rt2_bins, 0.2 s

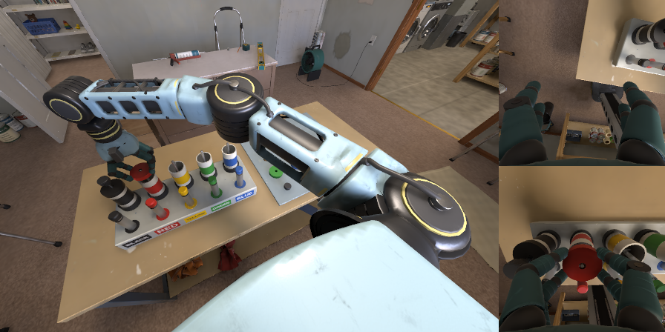R 542 50 195, 0 -1 -100, -17 -99 1, 37, tips 19 -26 130, 19 27 131, -19 30 131, -19 -29 131. L 442 362 323, 0 0 -100, 0 -100 0, 112, tips 19 66 131, 19 -66 131, -19 -66 131, -19 66 131. Base. Head -35 52. Camera 115 -41 589, 50 -36 -79, -58 -81 0

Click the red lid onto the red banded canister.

0 128 128 124 128 128 128 206 128 128 128 128 128 128 128 128 128 128 128 128 128 128 128 128 128 128 0 128 128 128 128 128 128 128 128 128 128 128 128 128 128 128 128 128
